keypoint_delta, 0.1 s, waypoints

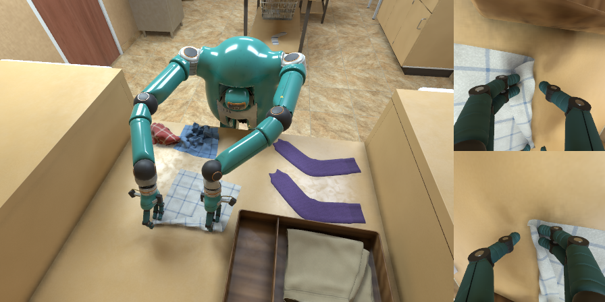R -317 846 373, -7 94 -34, 20 35 92, 29, tips 0 -24 146, 12 22 147, -12 22 147. L -94 843 357, -7 93 -36, -20 -37 -91, 31, tips 0 25 146, 12 -23 147, -12 -23 147. Base. Camera 878, -4 77 64, 100 5 0

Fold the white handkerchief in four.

R500499494495493489497500495t500499500i500503500m500502500 L496501490495487480496498485t500501500i500498500m500499500 B500500500
